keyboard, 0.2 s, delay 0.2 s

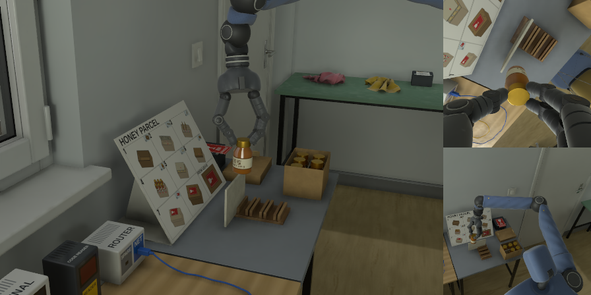R 60 407 1229, 9 97 -23, 99 -5 15, 27, tips 0 -25 176, 15 24 178, -15 26 178. Base. Camera 661, 1 33 94, 100 -2 0

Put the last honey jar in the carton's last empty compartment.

> d35 w32 x15
